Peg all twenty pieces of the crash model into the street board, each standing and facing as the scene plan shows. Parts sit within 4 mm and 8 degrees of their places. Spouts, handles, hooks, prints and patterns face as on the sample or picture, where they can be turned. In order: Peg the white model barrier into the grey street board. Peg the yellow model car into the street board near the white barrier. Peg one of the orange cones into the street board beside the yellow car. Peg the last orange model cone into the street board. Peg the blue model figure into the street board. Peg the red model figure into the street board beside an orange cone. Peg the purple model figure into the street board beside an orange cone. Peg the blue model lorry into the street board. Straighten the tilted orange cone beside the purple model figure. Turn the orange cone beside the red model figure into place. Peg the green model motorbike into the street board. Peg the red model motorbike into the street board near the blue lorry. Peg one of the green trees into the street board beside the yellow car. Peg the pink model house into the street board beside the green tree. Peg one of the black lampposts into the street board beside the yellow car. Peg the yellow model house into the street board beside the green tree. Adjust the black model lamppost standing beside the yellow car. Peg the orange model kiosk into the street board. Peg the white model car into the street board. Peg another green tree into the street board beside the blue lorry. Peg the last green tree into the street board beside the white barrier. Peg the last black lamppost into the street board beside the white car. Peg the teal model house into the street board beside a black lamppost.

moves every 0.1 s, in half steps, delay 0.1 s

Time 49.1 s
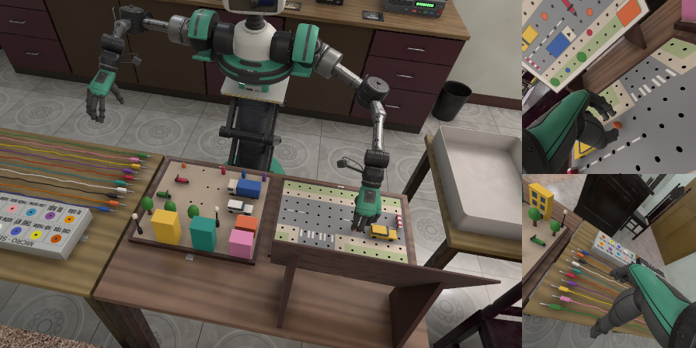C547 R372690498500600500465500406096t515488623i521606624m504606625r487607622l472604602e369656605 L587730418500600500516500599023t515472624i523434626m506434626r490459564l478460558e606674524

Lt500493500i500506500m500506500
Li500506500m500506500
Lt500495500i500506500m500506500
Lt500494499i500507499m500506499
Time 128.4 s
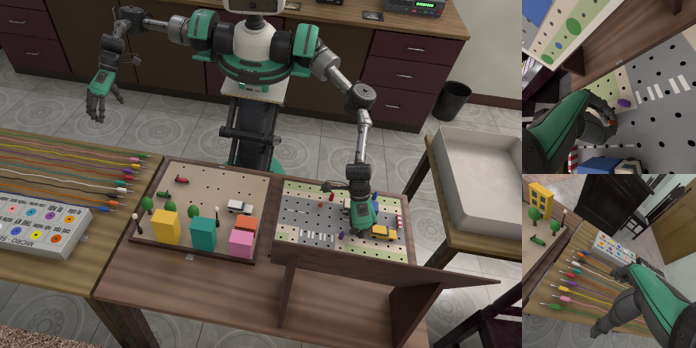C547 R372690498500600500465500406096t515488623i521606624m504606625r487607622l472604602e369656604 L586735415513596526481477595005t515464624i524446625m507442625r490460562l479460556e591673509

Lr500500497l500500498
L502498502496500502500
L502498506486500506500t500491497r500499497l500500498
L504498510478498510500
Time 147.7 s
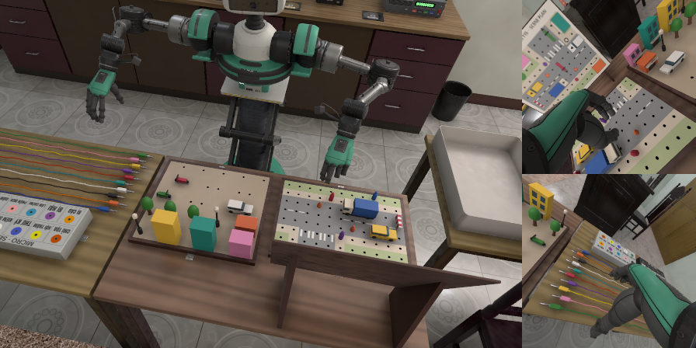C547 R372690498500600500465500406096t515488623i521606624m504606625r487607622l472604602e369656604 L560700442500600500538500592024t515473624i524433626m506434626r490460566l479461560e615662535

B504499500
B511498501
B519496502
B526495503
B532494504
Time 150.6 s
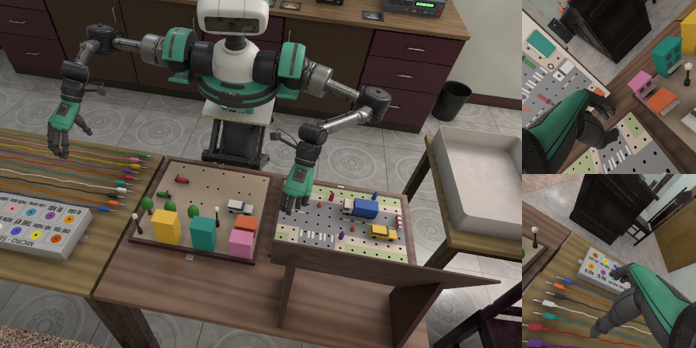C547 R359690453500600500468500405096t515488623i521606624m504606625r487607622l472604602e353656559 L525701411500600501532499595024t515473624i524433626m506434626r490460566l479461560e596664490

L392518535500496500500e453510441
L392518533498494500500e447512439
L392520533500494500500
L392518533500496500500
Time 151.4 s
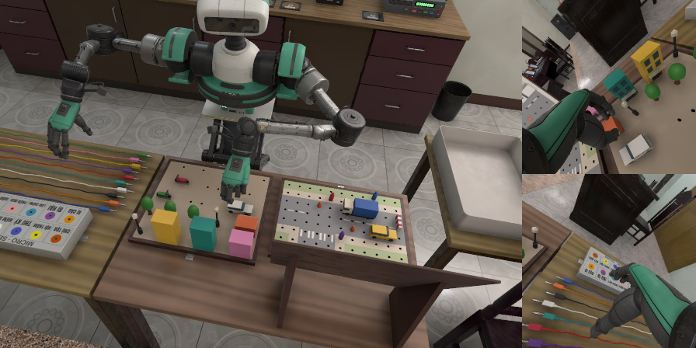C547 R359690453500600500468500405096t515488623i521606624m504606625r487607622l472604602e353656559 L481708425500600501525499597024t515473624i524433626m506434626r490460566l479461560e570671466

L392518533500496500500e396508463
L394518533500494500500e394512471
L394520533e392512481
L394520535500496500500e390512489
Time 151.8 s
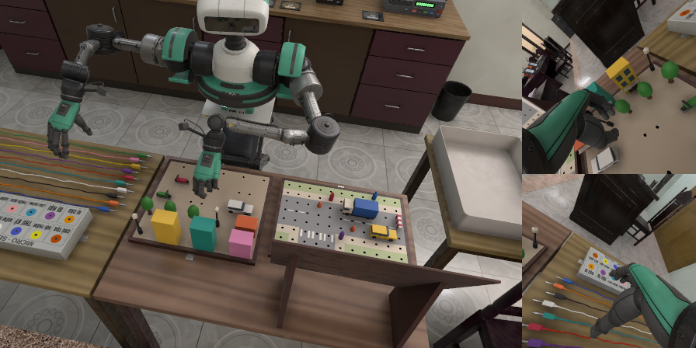C547 R359690453500600500468500405096t515488623i521606624m504606625r487607622l472604602e353656559 L458712431501600501522499598024t515473624i524433626m506434626r490460566l479461560e549673458

L394522535500496500500e390510497
L394526535500494502500e392510505
L398530531
L412536527500496500500
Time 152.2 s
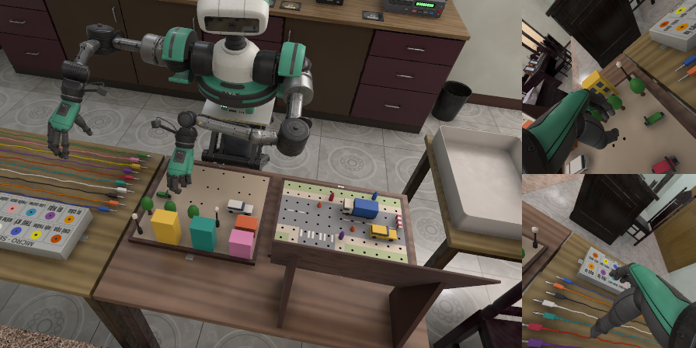C547 R359690453500600500468500405096t515488623i521606624m504606625r487607622l472604602e353656559 L437717439501600501519499598024t515473624i524433626m506434626r490460566l479461560e527675457

L432540523
L458542516
L478536506
L492528502
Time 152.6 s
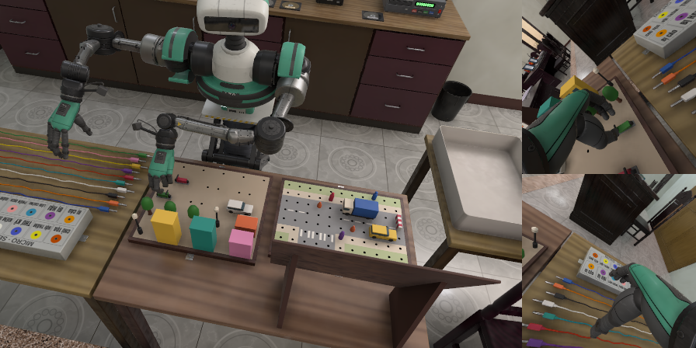C547 R359690453500600500468500405096t515488623i521606624m504606625r487607622l472604602e353656559 L422725443502600501517499599024t515473624i524433626m506434626r490460566l479461560e511678461

L498516500
hold
hold
L502500500
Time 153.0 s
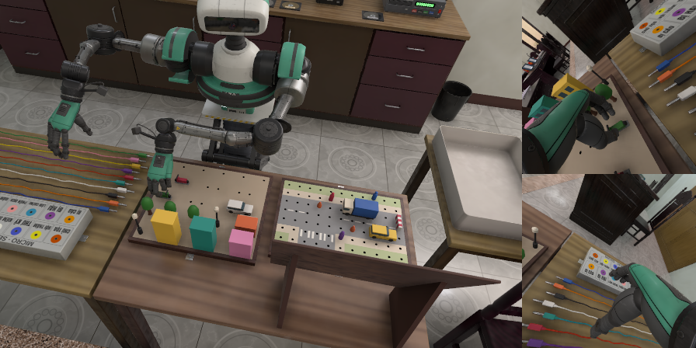C547 R359690453500600500468500405096t515488623i521606624m504606625r487607622l472604602e353656559 L421729444501600501517499599024t515473624i524433626m506434626r490460566l479461560e510680462

hold
hold
hold
L500504502500498502500
L502512502
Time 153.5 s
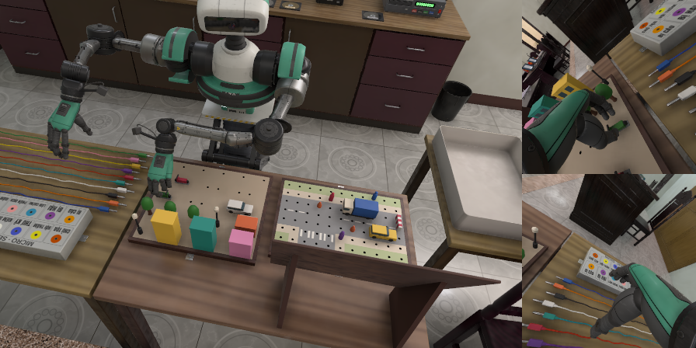C547 R359690453500600500468500405096t515488623i521606624m504606625r487607622l472604602e353656559 L421729444501600501517499599024t515473624i524433626m506434626r490460566l479461560e511680462

L502522502
L502528500t500498500i500503500m500504499e500506502
L500526500t500496500i500506500m500506499
L500520500t500496500
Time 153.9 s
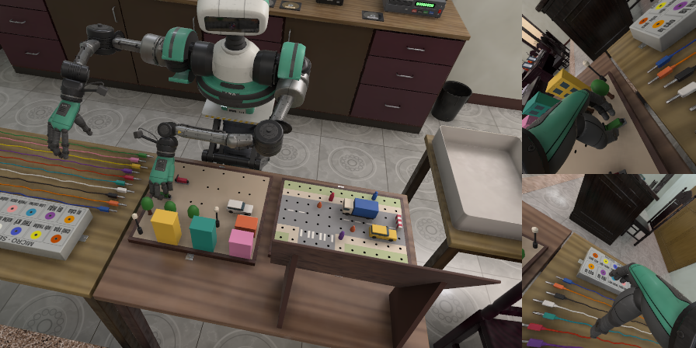C547 R359690453500600500468500405096t515488623i521606624m504606625r487607622l472604602e353656559 L421733444500600501516499599023t515472624i524434626m506434626r490460566l479461560e511682462

L500512502t500496500i500506500m500505500
Lt500496500i500506500m500504500
Lt500496500i500506500m500504500
Lt500501500i499503500m501500500
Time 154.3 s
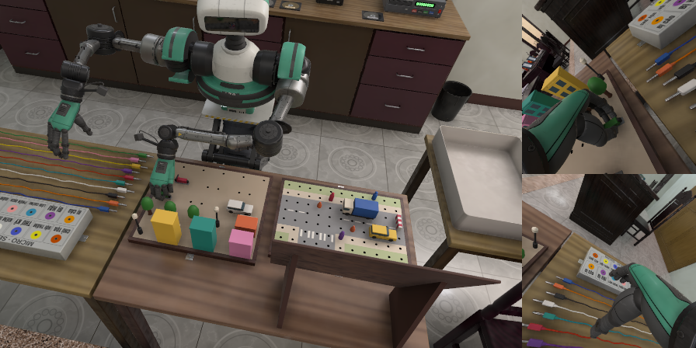C547 R359690453500600500468500405096t515488623i521606624m504606625r487607622l472604602e353656559 L421736444500600501516499599012t515468624i524441626m506441625r490460566l479461560e511683463

Lt500494498i499503498m500502499r500500499l500500499
Lt501488496i498506497m500504497r500500497l500500497
Lt501484495i498507497m499507497l501500497
Lr500500497
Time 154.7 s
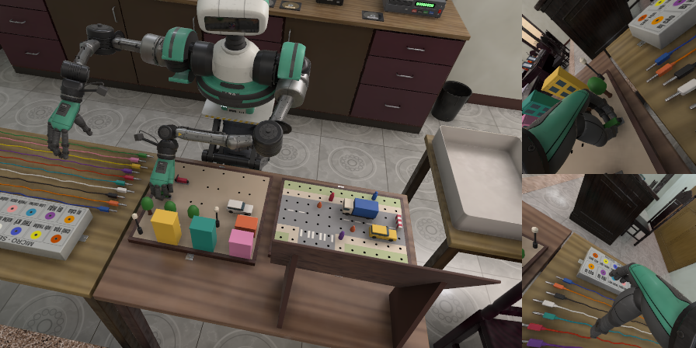C547 R359690453500600500468500405096t515488623i521606624m504606625r487607622l472604602e353656559 L421736444500600501516499599010t515467624i524442625m506442624r490460564l478461558e511683463

Li499508497r500500497l501499498
Ll501500498
L500498500r500500497l500500498
L500492500r500500497l500500498
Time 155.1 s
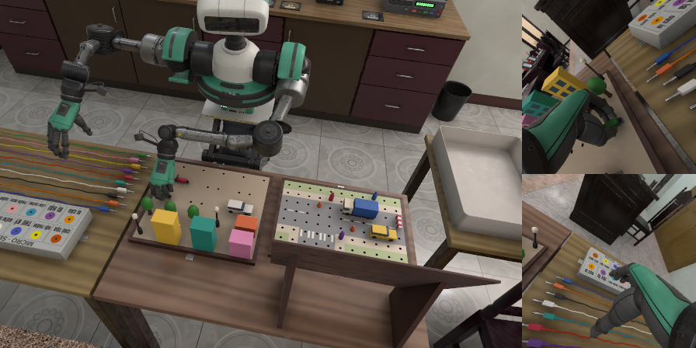C547 R359690453500600500468500405096t515488623i521606624m504606625r487607622l472604602e353656559 L421736444500600501516499599009t515466624i524442625m506442625r490460561l479460555e511683463

L500482500
L502472500r500499497l500499498
L502458500
L504444500
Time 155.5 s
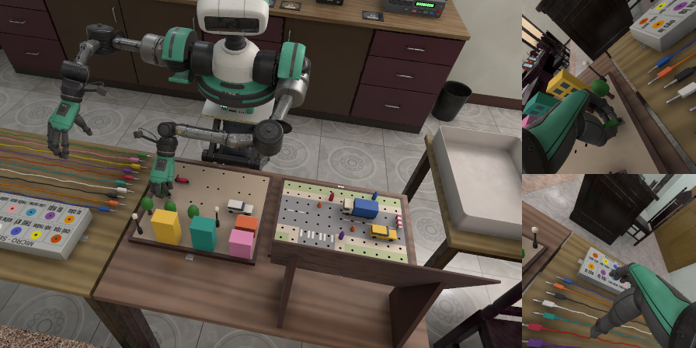C547 R359690453500600500468500405096t515488623i521606624m504606625r487607622l472604602e353656559 L421733444500600501516499599009t515466624i524442625m506442625r490460558l479460553e511682462

L510428498500504500500t502486495r499499499l500499499e510466486
L522412494500508500500e524458482
L538406486498514500500e546458479
L558412481500522500500r500499499l500499499e570464477
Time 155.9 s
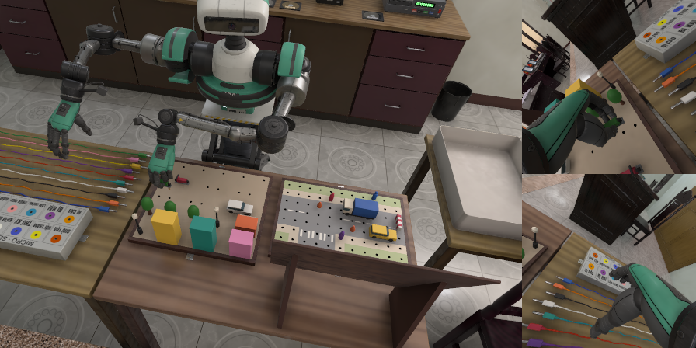C547 R359690453500600500468500405096t515488623i521606624m504606625r487607622l472604602e353656559 L424717443500600501520499598009t515466624i524442625m506442625r490458557l478459552e514676460

L578434473500528500500e596476479
L592454467500532500500
L600478465500536500500
L604496465500538498500
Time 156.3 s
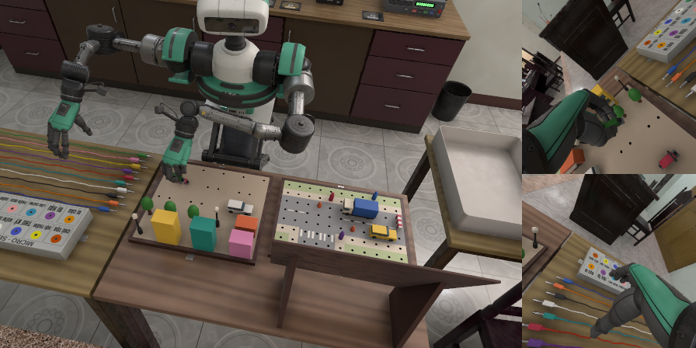C547 R359690453500600500468500405096t515488623i521606624m504606625r487607622l472604602e353656559 L440704437499600500539500592009t515466624i524442625m506442625r490458556l478458551e532670456

L604508465500538498500
L602514463500538500500e624504535
L602518465500538500500
L604518465500538500500
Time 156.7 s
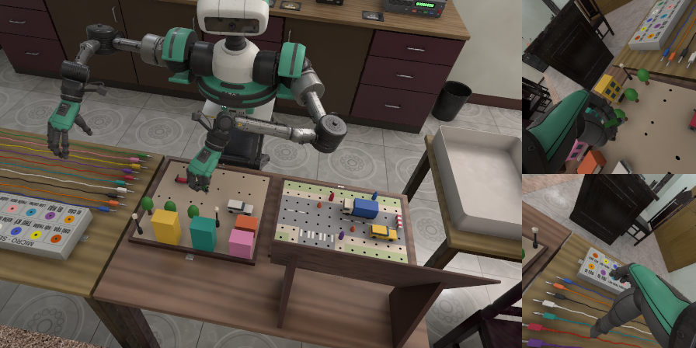C547 R359690453500600500468500405096t515488623i521606624m504606625r487607622l472604602e353656559 L461706430499600500563500578009t515466624i524442625m506442625r490458556l478458551e558672460

L604520465500538500500
L604518463500538500500
L602518463500538500500
L602518463500538500500
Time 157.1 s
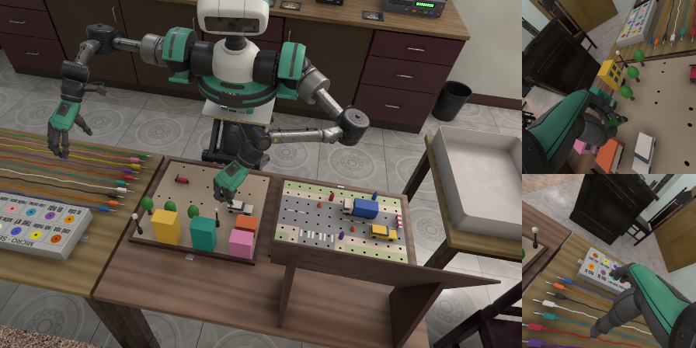C547 R360690453500600500468500405096t515488623i521606624m504606625r487607622l472604602e353656559 L482710422499600500581501559009t515466624i524442625m506442625r490458556l478458551e577673471

L602520465500538500500
L604518465500538500500e534494532
L602518465500538500500
L602518465500538500500
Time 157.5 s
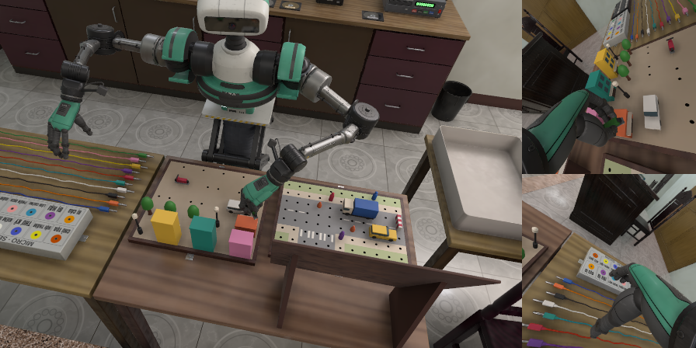C547 R359690453500600500468500405096t515488623i521606624m504606625r487607622l472604602e353656559 L504714415498600500593502536009t515466624i524442625m506442625r490458556l478458551e587672479

L602520465500540500500
L602522465500540500500
L600524465500538500500
L598528467498538500500
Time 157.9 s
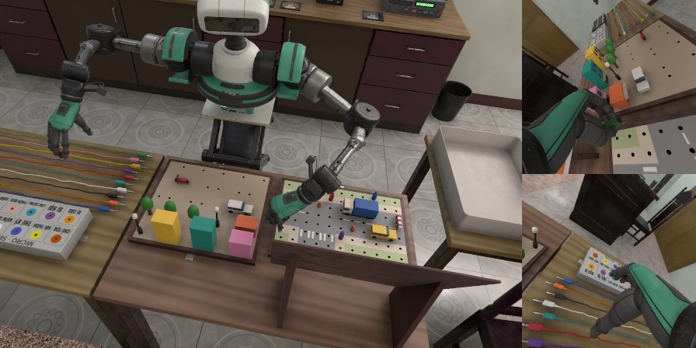C547 R359690453500600500468500405096t515488623i521606624m504606625r487607622l472604602e353656559 L522717409497600501599503513009t515466624i524442625m506442625r490458556l478458551e588673481

L590536469498534498500
L574540475500528498500e470504472
L552540481500520498500e472502476
L530538488500512498500
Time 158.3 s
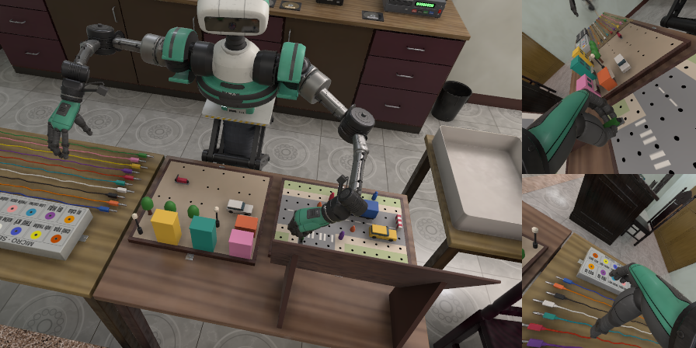C547 R360690453500600500468500405096t515488623i521606624m504606625r487607622l472604602e353656559 L542725402497600501599503488009t515466624i524442625m506442625r490458556l478458551e583675476

L514532494500506498500
L504522500
L502510500
hold
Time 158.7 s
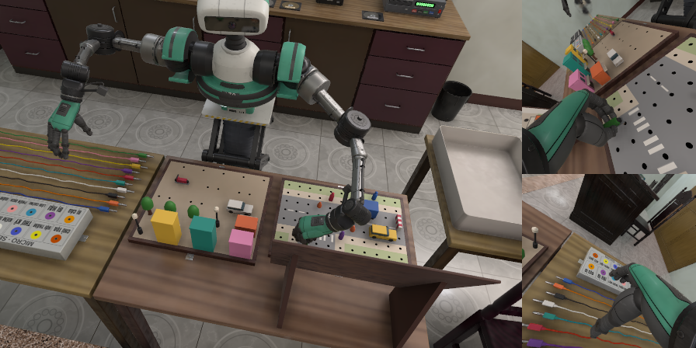C547 R359690453500600500468500405096t515488623i521606624m504606625r487607622l472604602e353656559 L545731401498600501599502484009t515466624i524442625m506442625r490458556l478458551e580677474

hold
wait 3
L498502502
L498504502
L498506502
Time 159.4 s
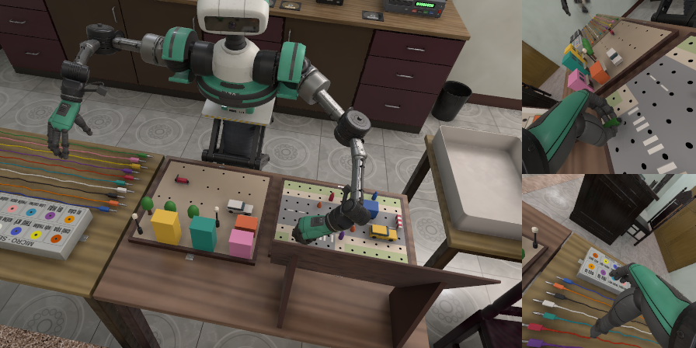C547 R359690453500600500468500405096t515488623i521606624m504606625r487607622l472604602e353656559 L544732401498600501599502484009t515466624i524442625m506442625r490458556l478458551e580677474

L500506500
L500510500
L500512500
hold
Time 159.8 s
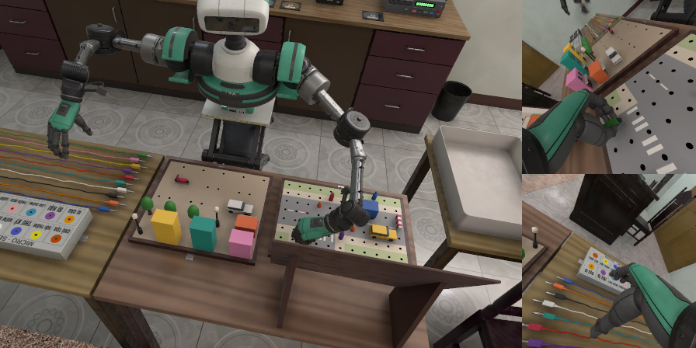C547 R359690453500600500468500405096t515488623i521606624m504606625r487607622l472604602e353656559 L544733401498600501599502484009t515466624i524442625m506442625r490458556l478458551e580677474

hold
L500506500500502500500
hold
hold
L500508500500500498500t503482494i498509497m500508496r500499500
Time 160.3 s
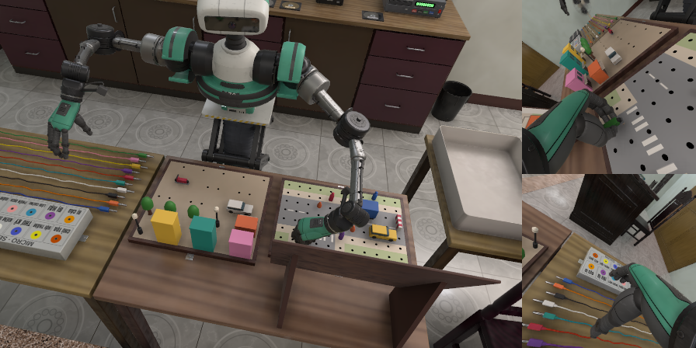C547 R359690453500600500468500405096t515488623i521606624m504606625r487607622l472604602e353656559 L544734401498600501599502483009t515466624i524443625m506442625r490458556l478458551e579678474

L498512500500500496500t504473489i497514495m500513494l501501500
L500518500500500496500t505470487i497515494m500514493
L500524500
L502528500
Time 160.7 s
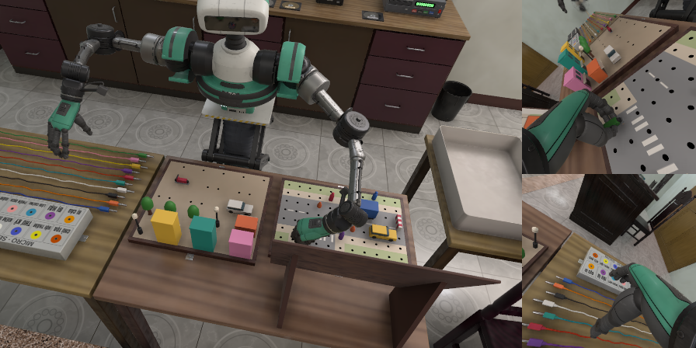C547 R359690453500600500468500405096t515488623i521606624m504606625r487607622l472604602e353656559 L544734401499600500599501483008t516466624i524443625m507443624r490457556l478458551e579678474

L502530502
hold
hold
L504520502t503470487i496515494m497513494
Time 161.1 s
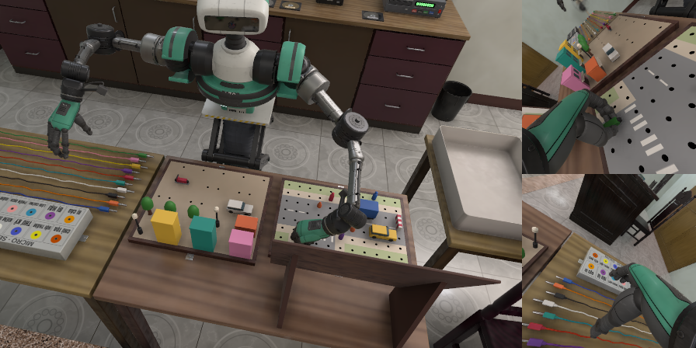C547 R359690453500600500468500405096t515488623i521606624m504606625r487607622l472604602e353656559 L544737401499600500599500484007t516466624i524443625m508443624r490457556l479459551e578679474

hold
hold
L502510500
L500504500t503477491i498512495m500510495
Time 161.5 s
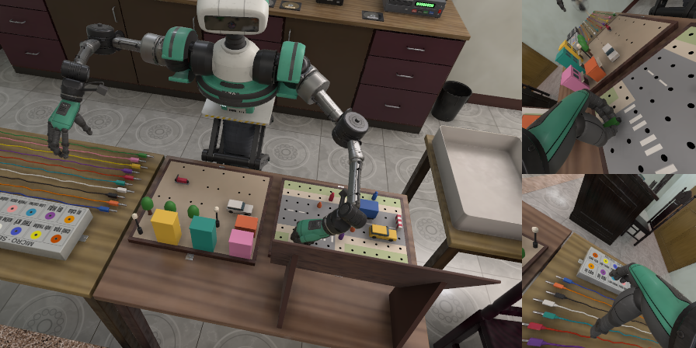C547 R359690453500600500468500405096t515488623i521606624m504606625r487607622l472604602e353656559 L544737401499600500599501483007t515466624i523443625m506443624r490457556l479459551e579679474

L500502500t501492498i499504499m500504499
Lt500501500i500499500m500499500
Lt500501500i500499500
L500504500t500501500i500498500m500498500
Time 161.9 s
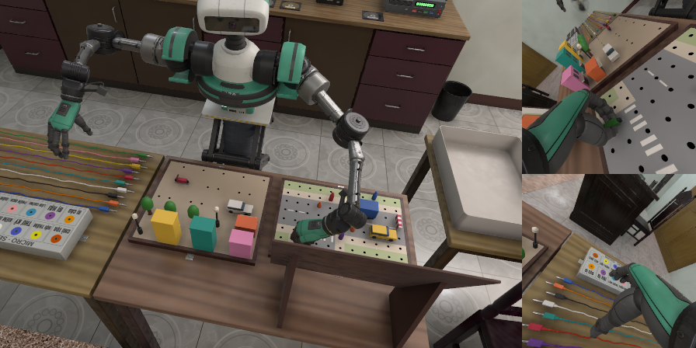C547 R360690453500600500468500405096t515488623i521606624m504606625r487607622l472604602e353656559 L544736401500600500599500483011t515467624i523442626m506442625r490457556l479459551e579679474

Lt500502500i500498500m500498500
Lt500504500i500493500m500494500r500501501l500501501
Lt500505500i500494500r500500503l501502503
Lt500503500r500501504l500502505
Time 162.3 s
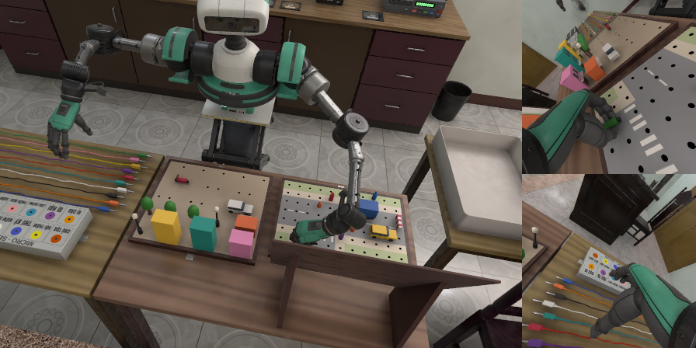C547 R360690453500600500468500405096t515488623i521606624m504606625r487607622l472604602e353656559 L544737401500600500599500483015t515470624i523439626m506439625r490457556l478459551e579679474

Lr500502507
Lm500499501
Lr500501504l500500502
Lr500500502
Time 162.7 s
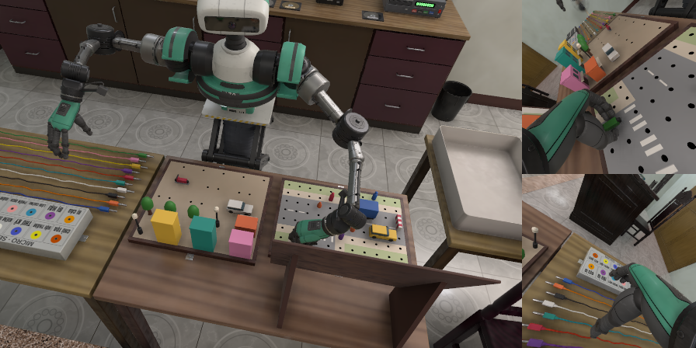C547 R359690453500600500468500405096t515488623i521606624m504606625r487607622l472604602e353656559 L544737401500600500599500483023t515473624i523435626m506435625r490460563l478461556e579679474

Lr500500502l501500502
L500496500
L500484502l500500502
L496470504500498500500l500500502
L488452508500494500500
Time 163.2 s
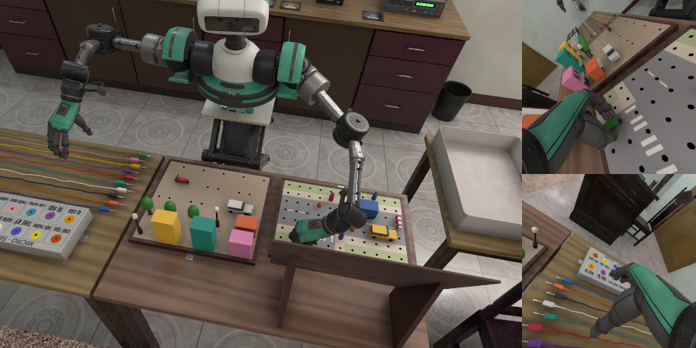C547 R359690453500600500468500405096t515488623i521606624m504606625r487607622l472604602e353656559 L544736401500600500599500483023t515473624i523435626m506435626r490460566l479461558e579678474

L474438516500488500500i500499500m500499500
L450434527500478500500e540474530
L428442541500470500500
L413460551500464500500
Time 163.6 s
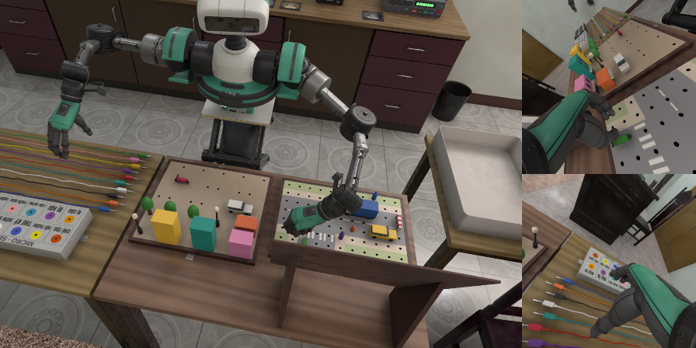C547 R360690453500600500468500405096t515488623i521606624m504606625r487607622l472604602e353656559 L537723405500600500600500495024t515473624i523434626m506434626r490460566l479461560e584675478

L407476553500462500500
L405490553500460502500
L405498551500460502500
L405502551500460502500
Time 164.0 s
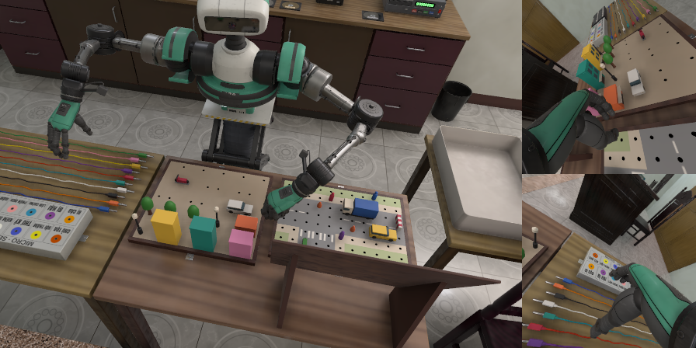C547 R359690453500600500468500405096t515488623i521606624m504606625r487607622l472604602e353656559 L520719414501600500598499518024t515473624i523434626m506434626r490460566l479461560e591672484

L405504553500462502500
L407504553500460502500e488502486
L407506553500460500500e480504476
L405504551500460500500e468512464
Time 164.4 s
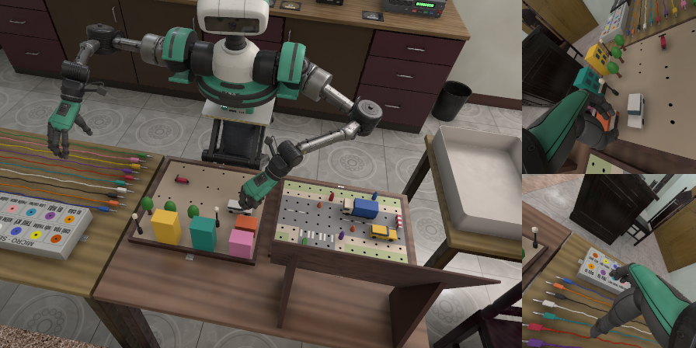C547 R359690453500600500468500405096t515488623i521606624m504606625r487607622l472604602e353656559 L501720425500600500590500544024t515473624i523434626m506434626r490460566l479461560e591673484

L405506551500460502500e454522457
L405506551500458502500e439528449
L405504551500458502500
L407504551500460502500
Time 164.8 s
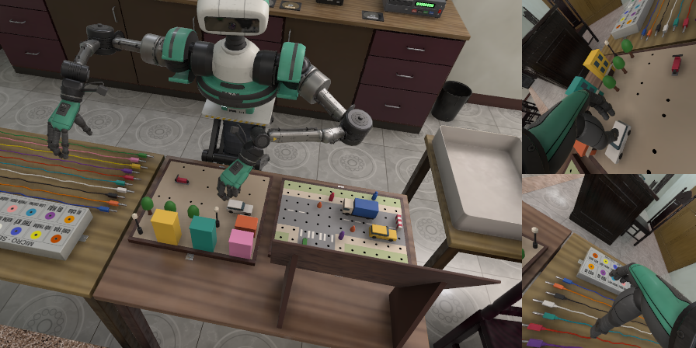C547 R360690453500600500468500405096t515488623i521606624m504606625r487607622l472604602e353656559 L479721437500600500572499570024t515473624i523434626m506434626r490460566l479461560e582676476

L407504551500460502500
L405506551500460500500
L405508551500460500500e371528456
L405510553500460500500e364522468
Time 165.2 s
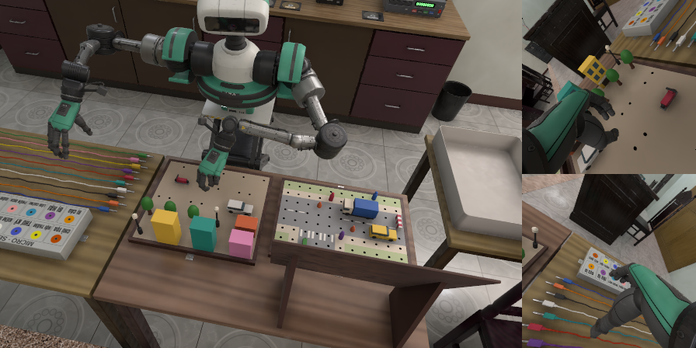C547 R360690453500600500468500405096t515488623i521606624m504606625r487607622l472604602e353656559 L460722448500600501550499587024t515473624i523434626m506434626r490460566l479461560e561684465

L407510551500462500500
L417510547500466500500
L432514541500470500500
L450518529500478500500
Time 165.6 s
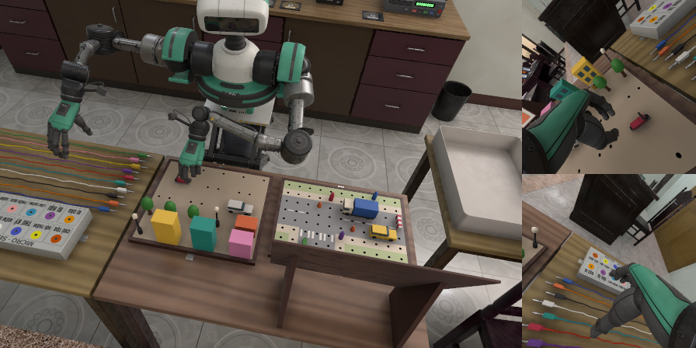C547 R359690453500600500468500405096t515488623i521606624m504606625r487607622l472604602e353656559 L443725458500600501526499597024t515473624i523434626m506434626r490460566l479461560e534689461

L464520520500486500500
L482518510500492500500
L494512504
L500506500
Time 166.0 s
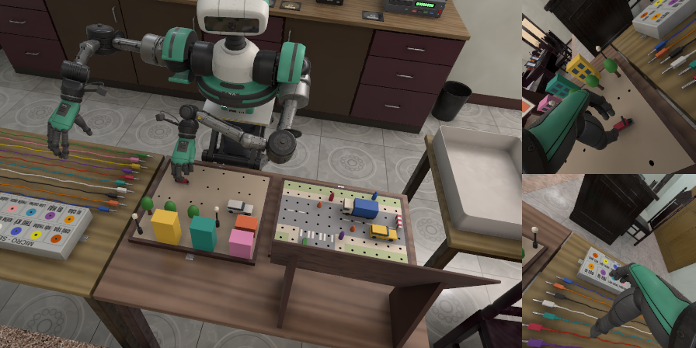C547 R359690453500600500468500405096t515488623i521606624m504606625r487607622l472604602e353656559 L436728462501600501516499599024t515473624i523434626m506434626r490460566l479461560e522692464

hold
hold
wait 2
L500506502
L500512502
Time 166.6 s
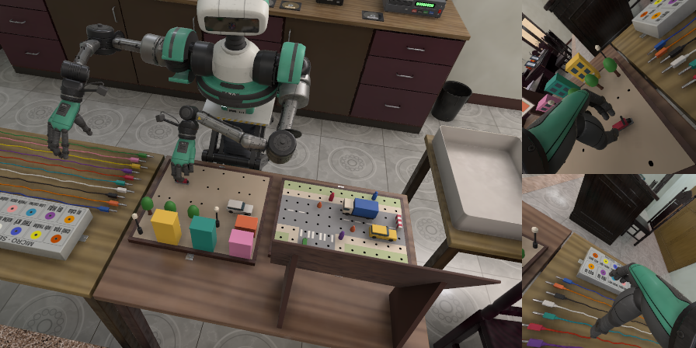C547 R359690453500600500468500405096t515488623i521606624m504606625r487607622l472604602e353656559 L436729461501600501517499599024t515473624i523434626m506434626r490460566l479461560e522692464

L502522500500502500500
L502528500t500498501i500503500m500503500
L500530500t500496501i500506500m500506500e506504502
L500524500t500496500
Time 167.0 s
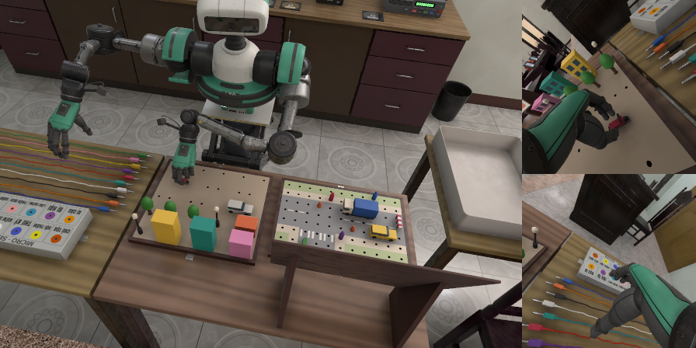C547 R359690453500600500468500405096t515488623i521606624m504606625r487607622l472604602e353656559 L436734462501600501517499598022t515472624i523435626m506435626r490460566l479461560e523694464

L500512500t500494500i500506500m500506500
Lt500494500i500506500m500506500
Lt500495500i500506500m500506500
Lt500497499i500502499m500502499
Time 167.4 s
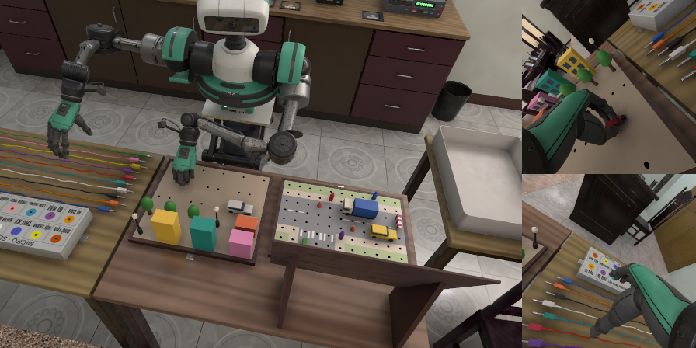C547 R359690453500600500468500405096t515488623i521606624m504606625r487607622l472604602e353656559 L436736462501600500517499598011t515467625i524441626m506441626r490460566l479461560e523694465

Lt501491497i499504498m500504497r500500498l500500498
Lt502484494i499506497m500506496r500500497l501500497
L500496500t502483494i499508497m500507496
L500488500i499509497m499509496r500500497l501499497
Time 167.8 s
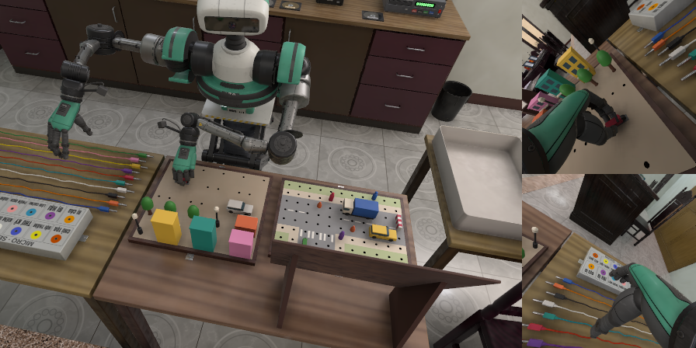C547 R359690453500600500468500405096t515488623i521606624m504606625r487607622l472604602e353656559 L436736462501600501517499598009t515466624i524442626m506442625r490460564l479461558e523694465

L500476500r500500497
L504466500i498509497l500500498
L518458496500504500500r500500497l500500498
L538456488500512500500
